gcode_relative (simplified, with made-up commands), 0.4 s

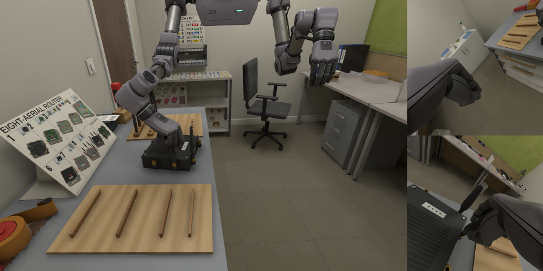R 572 -216 978, -2 4 -100, 15 99 4, 22, tips 14 29 124, 22 66 125, 5 65 125, -12 41 60, -27 39 53. L 468 281 1168, 1 0 -100, -97 25 -1, 0, tips 14 -39 124, 21 -48 125, 5 -49 125, -11 -51 122, -29 -52 109. Base. Camera 1220 -70 1366, -88 -4 -47, -3 100 -3

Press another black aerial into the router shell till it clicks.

T1 G91 G1 X0.0 Y0.2 Z30.7 A0.0 B0.0 C0.0 S21.3
T1 M100 (index) 0.1 -0.9 -0.1
T1 M100 (middle) 0.0 -1.1 0.0
T1 M100 (ring) 0.2 -0.9 3.7
T1 M100 (little) 0.3 -1.2 4.4
